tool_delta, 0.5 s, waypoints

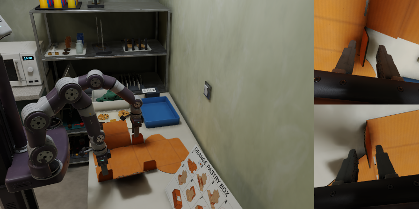R -256 918 964, 8 100 3, -33 0 94, 35. L -123 918 1293, -6 100 -1, -33 -1 94, 40. Base. Camera 1803, 1 48 88, 100 -2 0

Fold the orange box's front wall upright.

R499505515501500501494 L498496515500500500488 B500500500
